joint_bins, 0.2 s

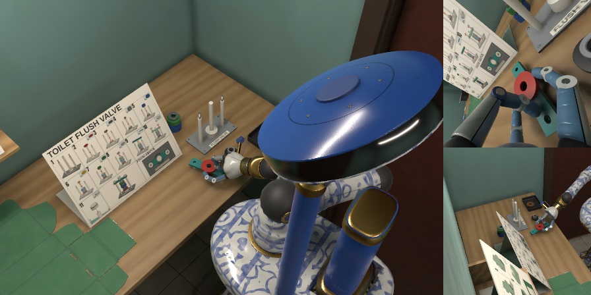R joints 124 102 54 138 15 -16 43, 426 -156 48, 89 17 -43, -42 -8 -90, 52, tips 0 28 102, 33 17 147, -32 17 147. Torso joints 582. Base. Camera -244 680 1472, 37 -50 -78, -80 -59 0

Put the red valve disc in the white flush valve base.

128 128 128 128 128 128 128 67 128 128 128 128 128 128 128 128 128 128 128 128 128
